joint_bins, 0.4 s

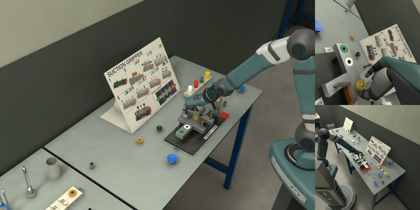R joints 55 16 130 -5 -24, 335 -392 915, -15 -21 -97, 81 -58 0, 23, tips 8 19 124, 15 70 126, 6 43 74. Torso joints 593. Base. Camera 898 682 1906, -27 -74 -62, -95 31 5

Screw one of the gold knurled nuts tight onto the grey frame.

129 122 137 125 127 40 131 131 127 128 128 128 128 128 128 128 128 128 128
